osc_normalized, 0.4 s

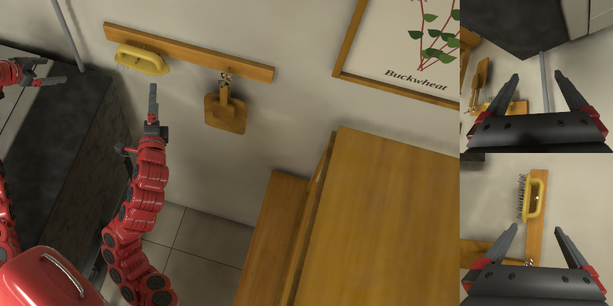R 715 35 1521, 94 32 -11, 12 0 99, 80. L 760 376 1426, 63 -34 -70, 47 88 0, 77. Camera 65 -344 2834, 39 10 -92, 29 -96 2

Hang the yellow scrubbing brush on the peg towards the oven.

done
